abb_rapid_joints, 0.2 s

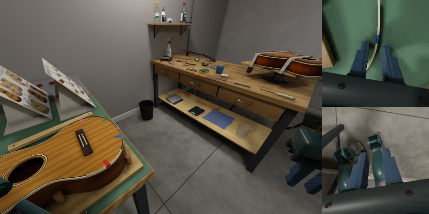R joints 93 60 -72 130 -76 105 -98, 331 -220 165, 1 0 -100, -18 -98 0, 22. L joints 90 130 -99 89 90 -80 0, 81 687 17, 0 0 -100, -64 77 0, 21. Torso joints 362. Base. Camera 114 27 449, 79 26 -56, 31 -95 0
T_ROB_R: MoveAbsJ [93.2,60.1,-72.2,129.9,-75.9,104.6,-97.9], vmax, fine, tool0;
T_ROB_R: g_MoveTo 21.9;
T_ROB_L: MoveAbsJ [89.8,129.6,-99.3,89.4,90.2,-80.4,-0.2], vmax, fine, tool0;
T_ROB_L: g_MoveTo 20.7;
Set_torso [362.2];
Set_base [0.0,0.0,0.0];

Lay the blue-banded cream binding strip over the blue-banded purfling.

T_ROB_L: g_MoveTo 0.0;
Set_base [0.2,-0.1,0.0];
